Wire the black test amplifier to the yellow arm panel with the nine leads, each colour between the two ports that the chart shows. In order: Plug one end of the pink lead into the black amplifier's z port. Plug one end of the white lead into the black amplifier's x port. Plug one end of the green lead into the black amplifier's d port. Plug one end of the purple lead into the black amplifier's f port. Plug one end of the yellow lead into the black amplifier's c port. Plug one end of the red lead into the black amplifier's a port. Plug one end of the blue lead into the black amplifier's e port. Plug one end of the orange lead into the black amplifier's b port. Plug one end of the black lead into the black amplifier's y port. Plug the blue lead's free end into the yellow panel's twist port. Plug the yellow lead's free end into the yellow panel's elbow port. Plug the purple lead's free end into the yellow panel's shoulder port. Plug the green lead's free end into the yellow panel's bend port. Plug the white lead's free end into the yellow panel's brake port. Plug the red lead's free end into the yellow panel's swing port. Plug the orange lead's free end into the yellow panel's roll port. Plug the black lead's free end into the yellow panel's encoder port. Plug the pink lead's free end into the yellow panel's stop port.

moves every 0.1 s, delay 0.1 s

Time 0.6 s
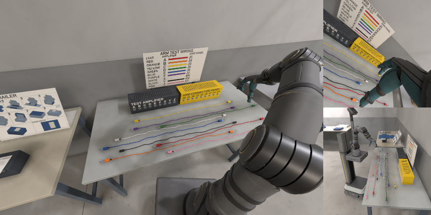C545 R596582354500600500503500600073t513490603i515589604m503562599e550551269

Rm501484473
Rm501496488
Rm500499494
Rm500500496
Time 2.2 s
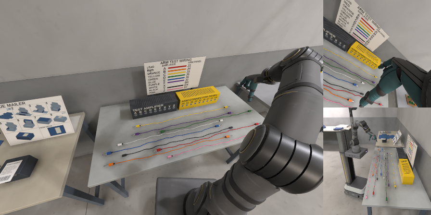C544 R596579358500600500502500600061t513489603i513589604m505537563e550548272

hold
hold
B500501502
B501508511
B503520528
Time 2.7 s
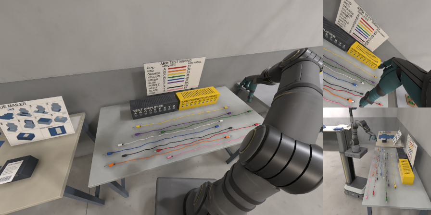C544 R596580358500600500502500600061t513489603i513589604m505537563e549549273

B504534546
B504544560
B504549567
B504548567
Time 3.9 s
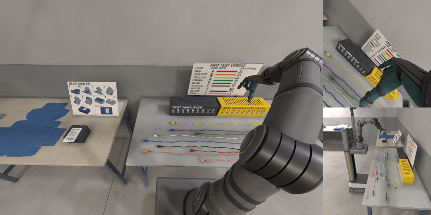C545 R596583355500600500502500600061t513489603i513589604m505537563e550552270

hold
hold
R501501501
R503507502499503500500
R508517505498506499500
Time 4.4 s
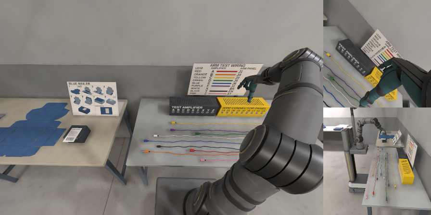C545 R594583351500600500502500600061t513489603i513589604m505537563e548552266

R513530508496511498500
R519545510495516496500
R523559512494519494500
R525571512495521492500
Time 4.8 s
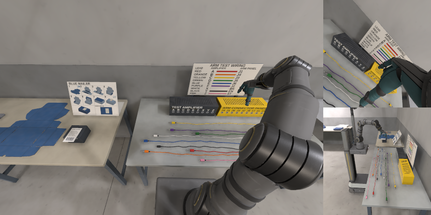C545 R599595353502600495516504599061t513489603i513589604m505537562e548553268

R523582513496521489500
R518589513499519487500
R509595513502515486500
R498596513506509486500e503507520
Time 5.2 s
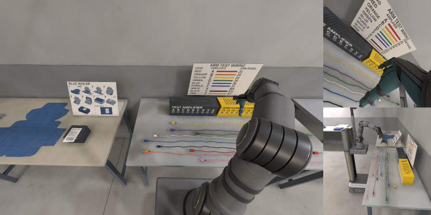C545 R605616356510599491535505594061t513489603i513589604m505537562e549554272

R489591511511502487500e503508521
R487578509517496490500
R493556506523490493500e505508516
R503534501527486498500e507507513
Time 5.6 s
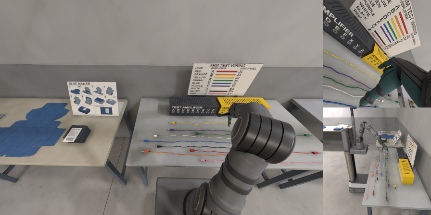C545 R604642360523597500538491592061t513489603i513589604m505537562e550556278

R505517493527482504500e508506509
R497510482522478513500e509505506
R484510470516476521500e509505504
R471512457508475530500e510504503
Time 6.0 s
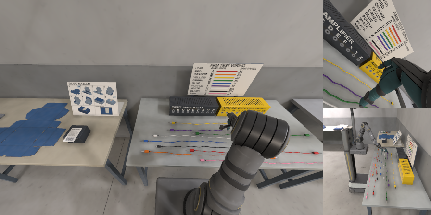C545 R604648358515594531521466592061t513489603i513589604m505537562e553559281

R460514445501475536500e510504503
R453513435494477541500e509504503
R451510429488480543500e508504503
R452504429484483542500e507504503
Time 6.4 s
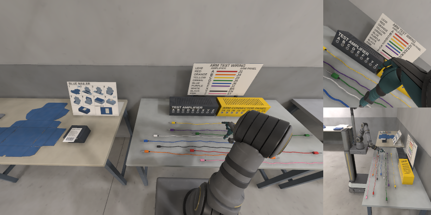C545 R591652341472592529511472596061t513489603i513589604m505537562e555560282

R457499432482486539500e506503502
R464495440482489534500e505503502
R472493451484492528500e505503502
R480493465488494521500
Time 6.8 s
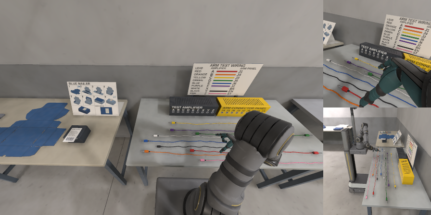C545 R578651321438578509505492600061t513489603i513589604m505537562e557560282

R488495478492496513500
hold
R498499496498499503500
hold
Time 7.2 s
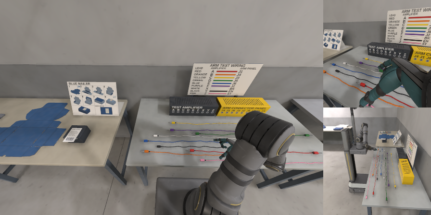C545 R574650316430571502502500600061t513489603i513589604m505537562e557560282

hold
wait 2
R500512500t500502501i500498501
R500525500t500507501i500493501
R501544500t500512501i500489501
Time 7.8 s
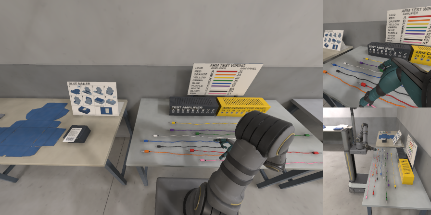C545 R574650316429571502502500600061t513490603i513589604m505537562e558561283

R501558501t500512501i500488501
R501567501i500492499
R500569501t500506499i500491499
R500560500t500503498i500490499
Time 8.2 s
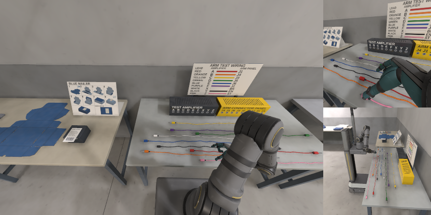C545 R574667316429570501502500600039t513504606i513574606m505537562e567574294

R499547500t500507499i500488500
R499530500t500510500i500488500
R499516500t500511500i500495500
Rt500511500i500496500
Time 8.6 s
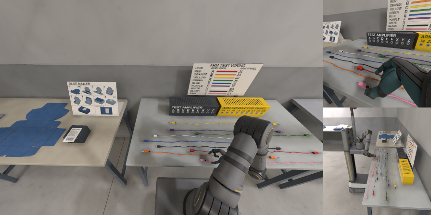C545 R574681316429570502502500600024t513512605i513560605m505537562e572583298

Rt500501500i500497500
Rt500510498i501485497m500500498
Rt500503500i500499500m501500500
Rt500509498i500494498m500500499
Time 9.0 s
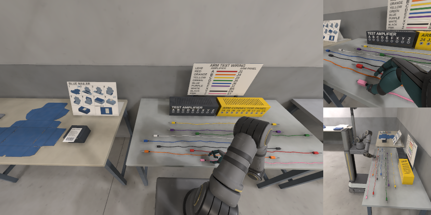C545 R574682316429571502502500600015t513518604i513555605m505537562e573583298

Rt500500501i499506501m500500501
hold
hold
hold
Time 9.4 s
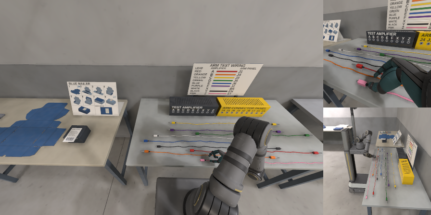C545 R574682316429571502502500600010t513523604i513555605m505537562e573583298

R494503501
R487507501
R479513502
R475517502
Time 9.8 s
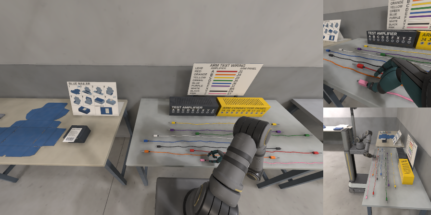C545 R571684316429571502502500600012t513522605i513556605m505537562e572583299

R478518501499499500500
R483517501
R490512500
hold
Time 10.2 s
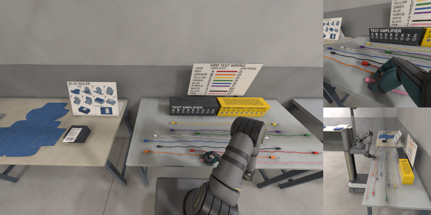C545 R566689316429571501502500600012t513522605i513556605m505537562e572586301

hold
hold
hold
Rt500507500i500496501
hold
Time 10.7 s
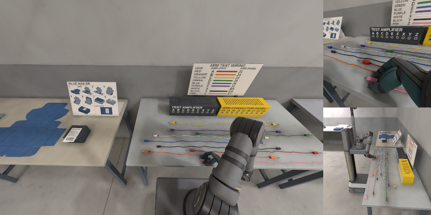C545 R565690316429571501501501600011t513523605i513556605m505537562e572587301

Rt500507500i501495500
Rt500506500i501492500
Rt500506500
Rt500503499i500497499
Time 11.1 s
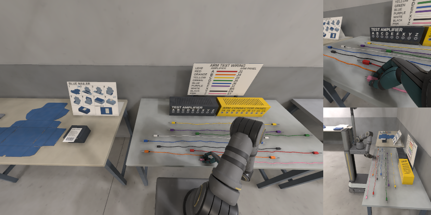C545 R565690316429571501501500600002t513529605i513551607m505537562e572587301

Rt500507497i501494497m500500499
Rt501511495i502490495m500500497
Ri502489496
Rt501511496m500500497
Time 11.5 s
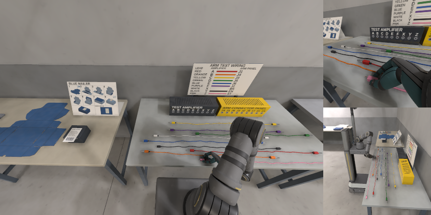C545 R565690316429571501501501600000t513530604i514550605m505537560e572587301

Rm500500497
Rt501510497
Rm500500497
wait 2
R503489506500501500500m500500498
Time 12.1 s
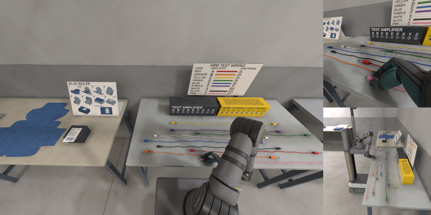C545 R565690316429571501501501600001t513530604i514550605m505537556e572587301

R507478513500502500500
R513466524500506499500
R518461533500511499500m500501498
R522467540500517499500
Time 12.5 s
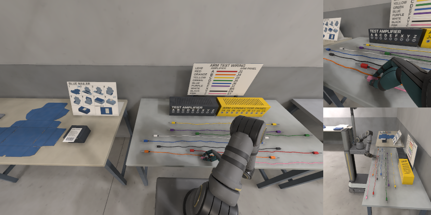C545 R567684320430571503504501600001t513530604i514550605m506537554e569580299

R524477543500523499500
R524487544500526499500
R524492544500528499500
R524495544500529498500
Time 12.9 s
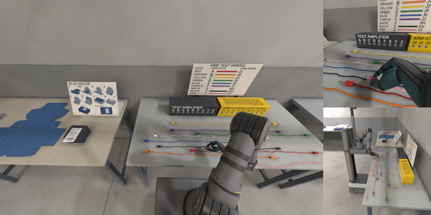C545 R573677331432572515522501597001t513530604i514550605m506538553e566576297

R524496544500529498500e487495503
R524496544500529498500
R523496544500529498500
R523496544500529498500
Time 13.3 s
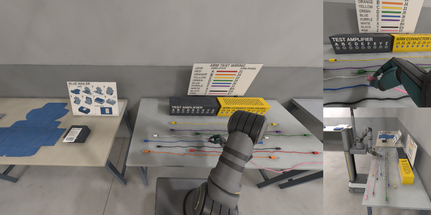C545 R582675346441573535552500585001t513530604i514550605m506538553e562574298

R522497544499529499500
R522497544499529499500
R522497545499530499500
R522497545499530498500
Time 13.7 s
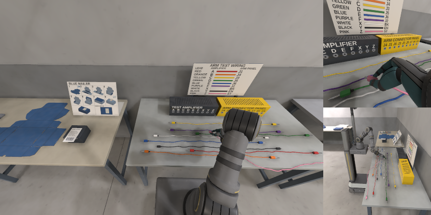C545 R588674358453574549572500569001t513530604i514550605m506538553e559574299

R522497545499530499500
R522497544498529499500
R522497544498529499500
R522497545498529499500
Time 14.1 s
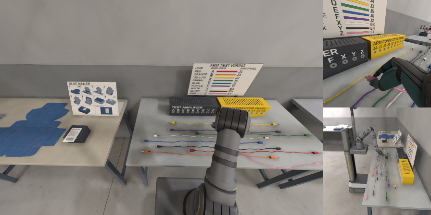C545 R596673372470575559589500545001t513530604i514550605m506538553e553575303

R521497545498529499500
R521498546498529500500
R519500545499527500500
R514507543499522499500
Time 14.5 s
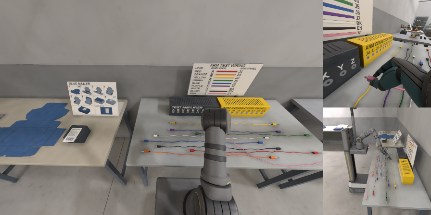C545 R604673386491576564599501513001t513530604i514550605m506538553e541586312

R508515539500516499500
R503518534
R500516528
R500511518
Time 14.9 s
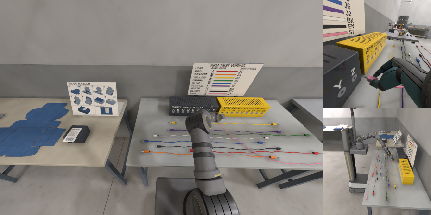C545 R608675396501577564600501497001t513530604i514550605m506538553e535600317

R500505510t502510497
hold
hold
hold
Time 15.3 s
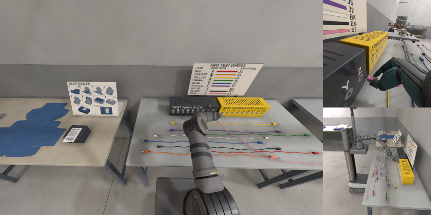C545 R608678401503576564600500496001t513530604i514550605m506538553e535606318

hold
hold
hold
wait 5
R498501502500502500500
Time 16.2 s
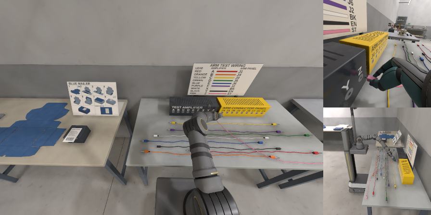C545 R608678401503576564600500496001t513530604i514550605m506538553e535606318

R496501504500504500500
R495501506
R496500507500503500500
R498501506
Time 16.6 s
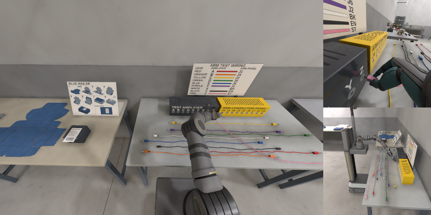C545 R607679402505577564600500493001t513530604i514550605m506538553e533609318

R499500507
Rt503510497
hold
hold
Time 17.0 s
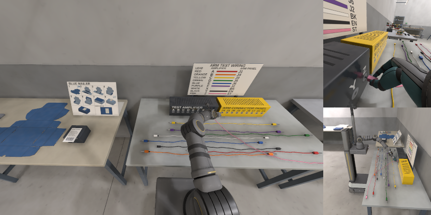C545 R606679404505577564600500492001t513530604i514550605m506538553e533611319

hold
R500500502t503513496i502486495
R500500503t504521491i504479490m500500501
R500500504t505526488i505474487
R500500504500501500500
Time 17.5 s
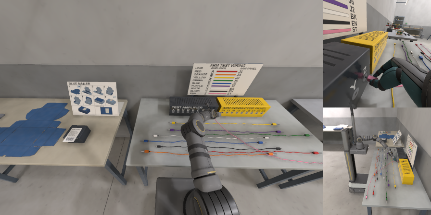C545 R606679404505577564600500492000t513531604i513550605m506538553e533611319

R499500504
R499500504500502500500m500500499
R499500504500503500500
R498500505
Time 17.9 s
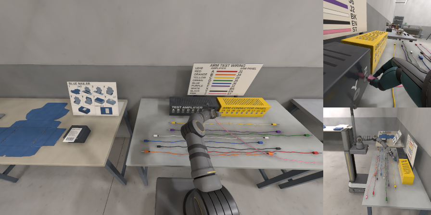C545 R606679405506577564600500490000t513531604i513549605m506538553e533613319

R498500505500503500500
R498500505
R498500505500503500500
R498500506
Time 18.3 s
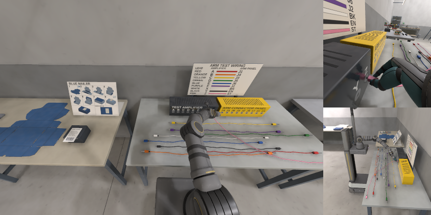C544 R613676410507577563599500489000t513531604i513549605m506538552e541612323

R498500507501502500500
R498500508
R498501510501501500500
R498501511
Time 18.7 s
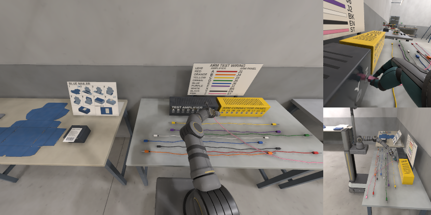C544 R613676411509577563599500486000t512532604i513550605m506538552e541614323

R498501511
hold
hold
hold
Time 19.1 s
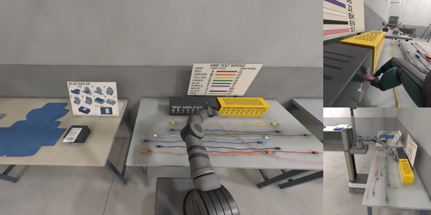C544 R613676412510577563599500485000t511532604i513550605m506538552e542615323

hold
R498500506500498500500t507518492i504480491
R499500505500497500500t502506498i501493498
R499500504500496500500t500499500i500501500
R500500503500495500500
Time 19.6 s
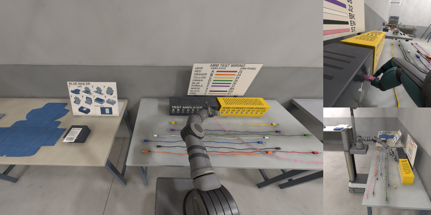C544 R613676413509577563599500486000t510532603i513552606m506538552e542615323

R501501500500495500500t501498500
R502500497500495500500
R502500496500495500500t500496500i500501499
R501497495500496500500t501491500i500507499m500500502
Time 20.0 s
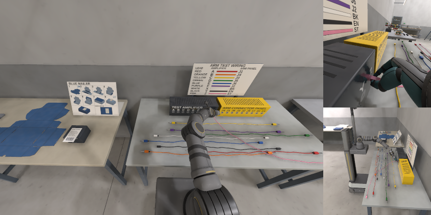C545 R606679408507577564600500490003t511530604i513553606m506538552e535615319

R501489489i500508499m500499506
R498481482501497500500t502493501i500504500m500500505
R485477475501492500500m500500505
R469480470501486501500m500500505
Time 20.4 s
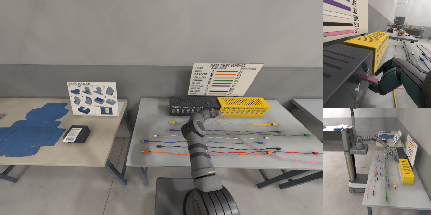C545 R606675404505577564600499494015t512522604i513560605m506537557e533607318

R453488470500479501500i500498500
R442495472500475501500e502438477
R436499474501472500500
R433500476501471501500t500501500
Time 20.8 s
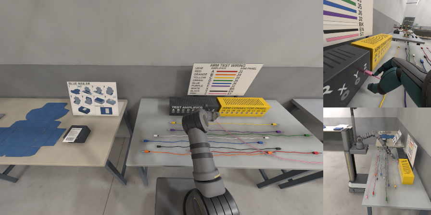C545 R594672396492576564599500512015t512520605i513558605m506537562e532588312

R433501476501471501500
R434501477501471502500
R435502477501471501500
R435502477501471502500i500501500
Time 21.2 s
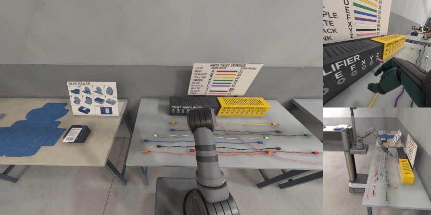C545 R573672388474575560592499540014t512521605i513558605m506537562e534577306

R435503477501471502500i500499500
R436504477501471502500i500499500e502488491
R436504477501471502500
R436506477501471502500
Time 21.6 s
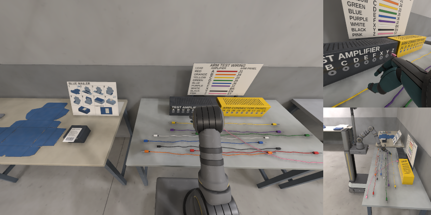C545 R554673381457574551576500565014t512521605i513557605m506537562e535573303

R435507477501471502500
R436508478501471502500
R435510478501471502500
R436511478500471502500t500501500
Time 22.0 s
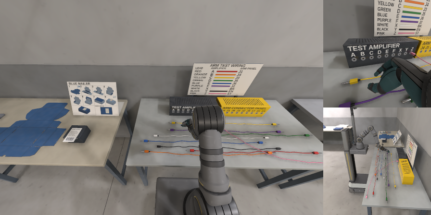C545 R534675374443573537554500584014t512521605i513557605m506537562e534572302

R436513478500471502500e490508506
R436513478500472502500
R437514478500472502500
R440514480500474502500
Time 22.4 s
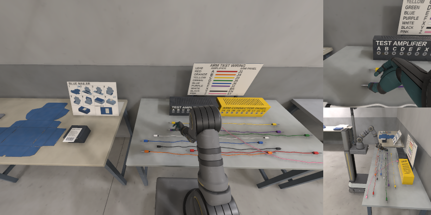C545 R514678367433572519528500596013t513522605i513557605m506537562e531575304

R450512483500478502500
R461509487500483501500t500499500
R476506492500489501500
hold
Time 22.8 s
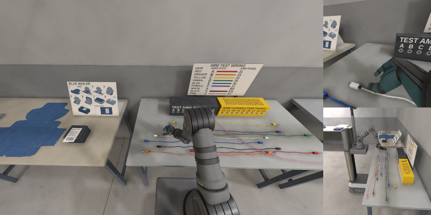C545 R499682362430571504506500600013t513522605i513557605m506537562e528578306

hold
hold
hold
hold
